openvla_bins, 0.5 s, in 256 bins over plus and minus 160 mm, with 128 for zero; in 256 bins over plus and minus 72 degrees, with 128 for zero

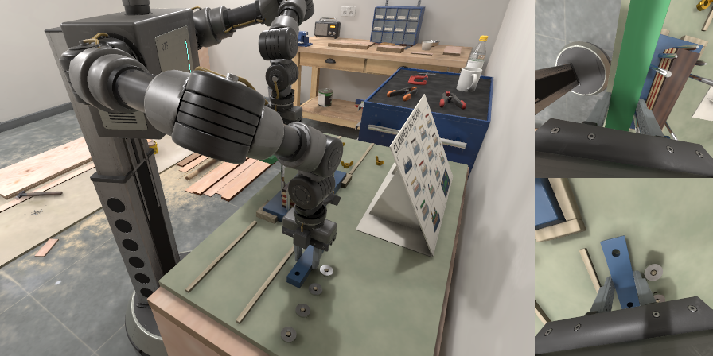R 94 192 734, 3 84 54, 84 27 -46, 34. L 45 -105 955, 2 84 54, 84 28 -47, 45. Base. Camera 600, -2 -84 -54

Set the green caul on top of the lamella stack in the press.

128 128 128 128 128 128 0 173 152 71 128 128 128 80 128 128 128
